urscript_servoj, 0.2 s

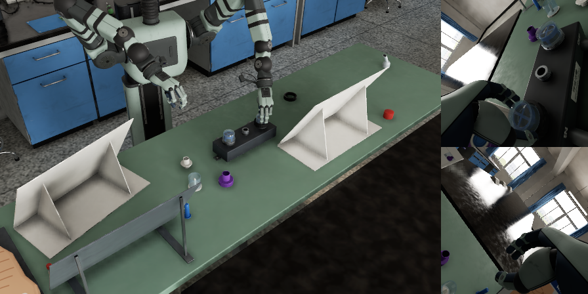R joints 160 25 30 112 18 0 -25, 555 -113 308, 31 12 -94, 88 35 33, 29, tips 12 18 104, 20 60 105, 5 60 105, -8 34 56. L joints 148 23 -11 121 -14 5 -44, 482 266 91, 1 -1 -100, -93 37 -1, 49, tips 13 -9 105, 20 -70 105, 5 -70 105, -8 -34 56. Torso joints 670. Base. Camera 1681 -562 1097, -69 37 -62, 47 88 0
servoj([2.7984, 0.4282, 0.5172, 1.9553, 0.3078, -0.0056, -0.4433]) # right
rq_move(163) # right
set_thumb([0.012, 0.018, 0.104]) # right
set_index([0.020, 0.060, 0.105]) # right
set_middle([0.005, 0.060, 0.105]) # right
set_ring([-0.008, 0.034, 0.056]) # right
servoj([2.5834, 0.4076, -0.1887, 2.1102, -0.2357, 0.0798, -0.7758]) # left
rq_move(100) # left
set_thumb([0.013, -0.009, 0.105]) # left
set_index([0.020, -0.070, 0.105]) # left
set_middle([0.005, -0.070, 0.105]) # left
set_ring([-0.008, -0.034, 0.056]) # left
set_torso([0.670])
set_base([0.000, 0.000, 0.0000])

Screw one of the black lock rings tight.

set_thumb([0.012, 0.018, 0.105]) # right
servoj([2.5826, 0.4090, -0.1899, 2.1104, -0.2380, 0.0802, -0.7799]) # left
rq_move(98) # left
set_thumb([0.013, -0.008, 0.105]) # left
set_base([0.000, 0.000, -0.0002])
